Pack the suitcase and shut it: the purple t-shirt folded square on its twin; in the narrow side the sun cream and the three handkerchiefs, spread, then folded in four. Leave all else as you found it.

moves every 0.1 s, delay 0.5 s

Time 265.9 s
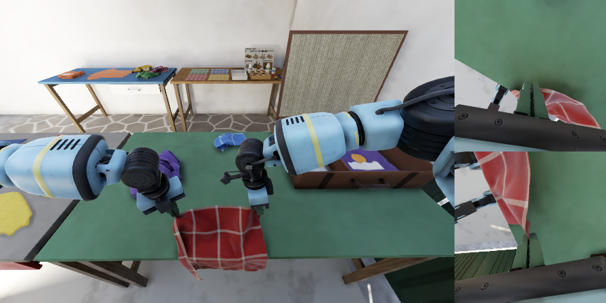C541 R522616305522596484501516599002e575528296 L452616305514599502590487542003e377541279 E500541

R500487487501500499500 L500487488503510487500
R500488489 L500488489504508488500
R500489489 L499489489505507489500
R500489490 L499490489505507489500
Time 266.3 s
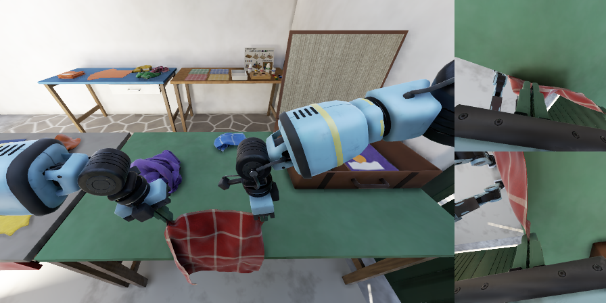C541 R522608298524596489501511599002e576519293 L452608297531595502591470528003e366541267 E500541

R500490490 L500491490505507488500
R501492492 L500492492504507488500
R500494494 L500493494504507488500
R500496496 L500495496505506489500
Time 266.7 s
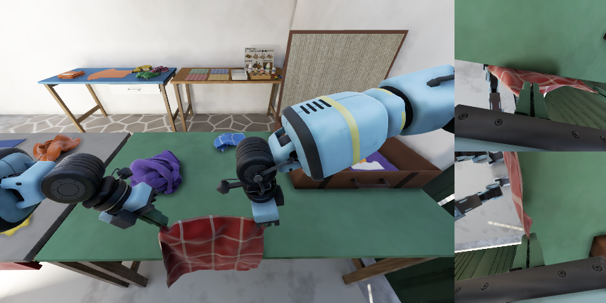C541 R522602291526596491500509600002e576515291 L452602291550586501586450511003e358543256 E500541

R500498497 L500498498503504494500
R500499499 L500500499501502498500
L501500500
hold
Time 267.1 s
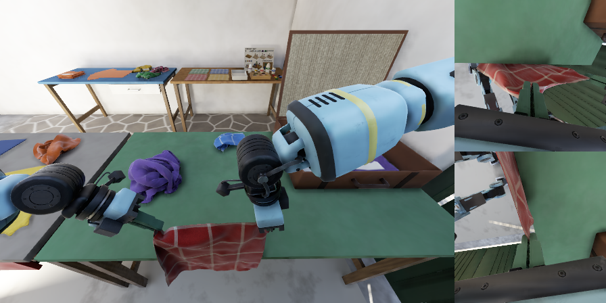C541 R522598287526596491500509600002e577512290 L452598287565576501576435498003e354546245 E500541

hold
hold
hold
hold
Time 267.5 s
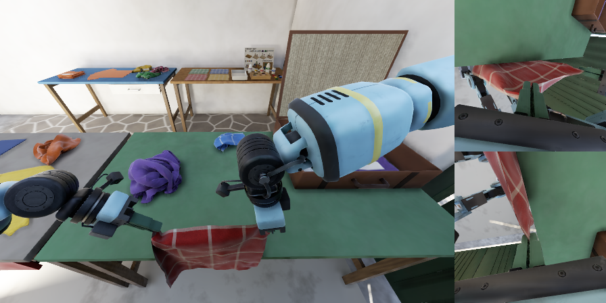C541 R522597286526596491500509600002e577511290 L452597286571571501570430492003e352547241 E500541

hold
hold
hold
R501508504499500501500 L501508503499499500500
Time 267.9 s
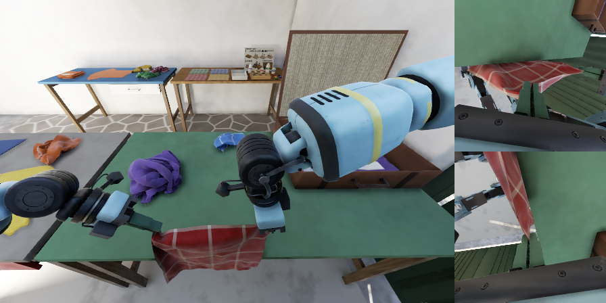C541 R522597286526596491500509600002e577511290 L452597286571571501571430492003e352547241 E500541

R503517508498501502500 L503517508498498500500
R505524513498501502500e503516506 L505524513497498500500
R505527516498500502500e502516507 L506527516498498500500
R506529519497500502500 L507529518498498500500e510507523
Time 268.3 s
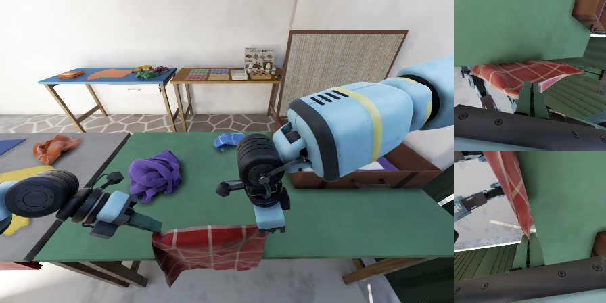C541 R522597286526596491500509600002e577511290 L452597286571571501571430492003e352547241 E500541

R507529520497501502500 L507529519498498500500e512506525
R507526522498501502500 L508526522499498500500
R507527521497501502500 L508527521498497500500
R507522523497501502500 L509522523497497501500
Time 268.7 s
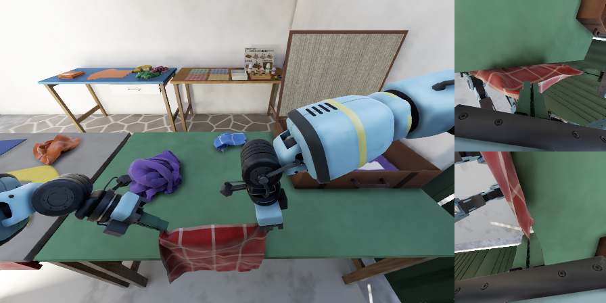C541 R523603290524596489501512599002e578516291 L453603289571571500571429495003e354549245 E500541

R508519524496500502500 L509519524497496501500
R510518527496500502500 L510518527497495501500
R511517529496501502500 L511518528496495502500e520506525
R511516530496501502500 L512516529496496502500e522505525
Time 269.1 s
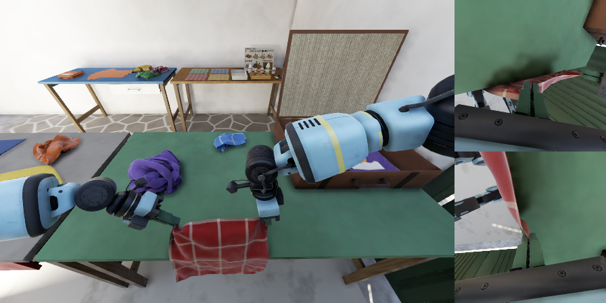C541 R526617299521596483501517599002e580525294 L457617299571571500571429500003e358552256 E500541

R510515531496501503500 L511514530496496502500
R509514530496501503500 L509514530496496502500
R508513529496500502500 L509513530496496502500
R507511529499500502500 L508511528497496503500
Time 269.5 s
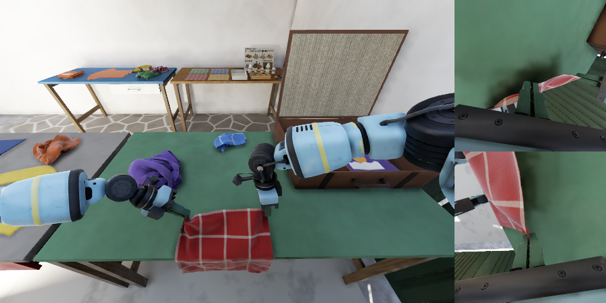C541 R530626310518596477501523597002e581534296 L461626310570572501572431508003e365557265 E500541

R506509528502500502500 L507509528498496505500e523500518
R506508527503500502500 L506508527498497506500e524497518
R505508526503500502500 L506507527498497506500e524499517
R504508526502501503500 L504508526498497505500e523501515
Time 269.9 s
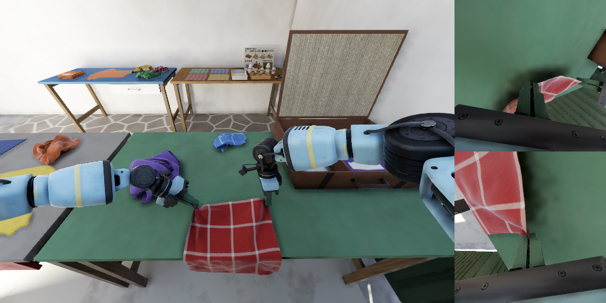C541 R534632322514595471502529596002e580543297 L465632321568574500573433515003e375560275 E500541

R503507526503501503500 L503507525498497505500
R502506526504500503500 L502506525498497505500
R501506526505500503500 L501506526498496505500
R501506526506500503500 L501506526498496504500
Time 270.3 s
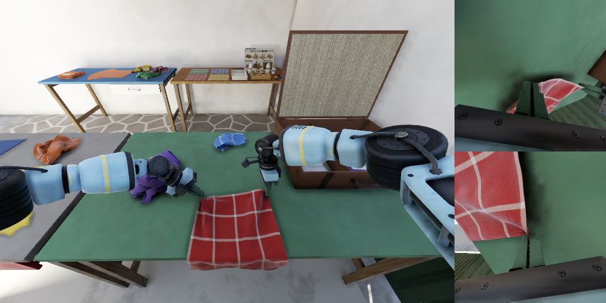C541 R537636336511595472501528596002e576549298 L468636335562579500577440522003e385562284 E500541

R501506525506500504500 L501505525498497504500
R501505521506501504500 L501503520498497504500
R500504516505501503500 L501502515499497504500
R500503509503500502500 L500501508
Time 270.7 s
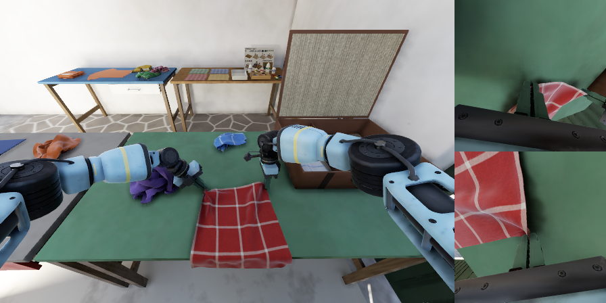C541 R539639346507597475500525597002e571555298 L469638345557582500579445527003e396563289 E500541

L500500503500499501500
R500500500501500500500
hold
hold
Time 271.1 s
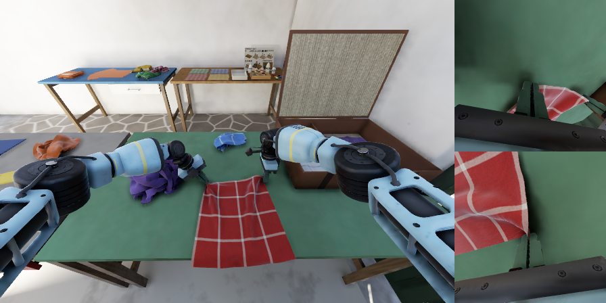C541 R539641357501599484500516599002e565559298 L470640356551586500581452534003e407565293 E500541

R504501500 L500501500499497503500
R507501500 L500502500497494506500e507490504
R510501499 L501501500497494508500
R511502499 L500501500497494508500
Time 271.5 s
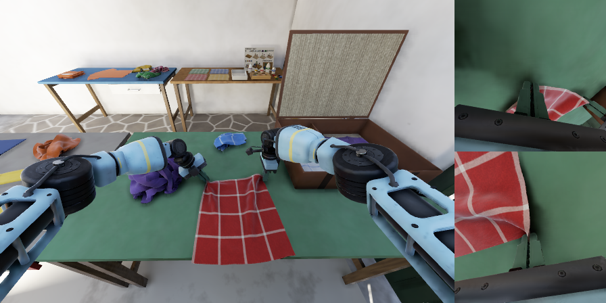C541 R539641358500599486499514599002e565560298 L470640358550587500581453535003e409565294 E500541

R510502500 L500502500496493508500
R507501500 L500501500497493507500
R504500500 L500500500498496504500
L500500500499499502500
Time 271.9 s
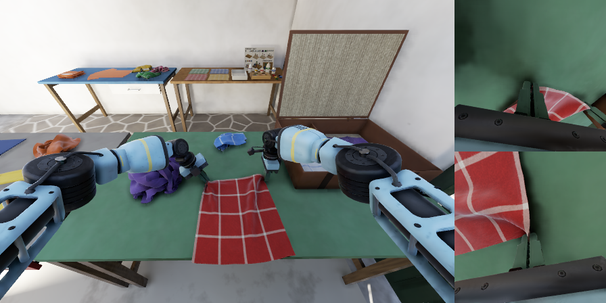C541 R541642358500599486499514599002e566560298 L470641358545590501582459541003e411563295 E500541

hold
hold
hold
B507500500
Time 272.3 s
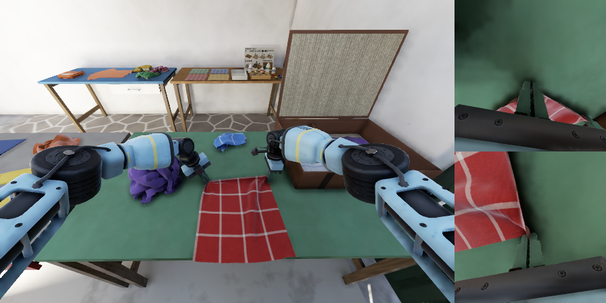C541 R545642358500599486499514599002e569560298 L470641358535594501581470550003e415560297 E500541

B519500500
R501502502 B526500500
B521500500
hold
hold
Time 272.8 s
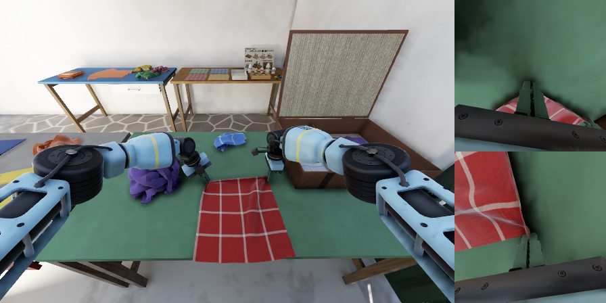C541 R545642358500599486499514599002e570560298 L470641358534594500581471551003e416560297 E500541

hold
hold
hold
hold
